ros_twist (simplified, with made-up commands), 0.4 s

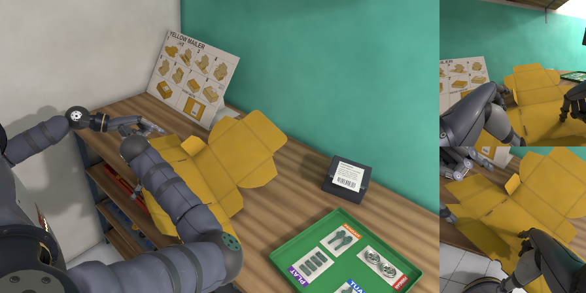R 400 148 847, -26 18 -95, 96 -5 -27, 76, tips 15 -11 123, 12 117 118, 6 44 75, -10 41 67, -22 39 59. L 471 286 910, 36 -61 -71, -88 5 -48, 82, tips 13 22 119, 15 -106 124, 6 -44 74, -10 -40 66, -21 -39 60. Base. Camera 133 -424 1501, 53 59 -61, 77 -64 6

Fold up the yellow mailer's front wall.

right_twist: {linear: {x: 0.000, y: 0.000, z: 0.000}, angular: {x: 0.00, y: 0.00, z: 0.00}}
right_gripper: {position: 0.059}
right_thumb: {thumb_x: 0.000, thumb_y: -0.002, thumb_z: 0.000}
right_index: {index_x: 0.003, index_y: -0.022, index_z: 0.006}
right_middle: {middle_x: 0.000, middle_y: 0.000, middle_z: 0.000}
right_ring: {ring_x: 0.000, ring_y: 0.000, ring_z: 0.000}
right_little: {little_x: 0.000, little_y: 0.000, little_z: 0.000}
left_twist: {linear: {x: -0.043, y: -0.064, z: 0.016}, angular: {x: 0.00, y: 0.00, z: 0.00}}
left_gripper: {position: 0.066}
left_thumb: {thumb_x: -0.005, thumb_y: 0.017, thumb_z: -0.004}
left_index: {index_x: 0.000, index_y: 0.000, index_z: 0.000}
left_middle: {middle_x: 0.000, middle_y: 0.000, middle_z: 0.000}
left_ring: {ring_x: 0.000, ring_y: 0.000, ring_z: 0.000}
left_little: {little_x: 0.000, little_y: 0.000, little_z: 0.000}
cmd_vel: {linear: {x: 0.000, y: 0.000}, angular: {z: -0.004}}
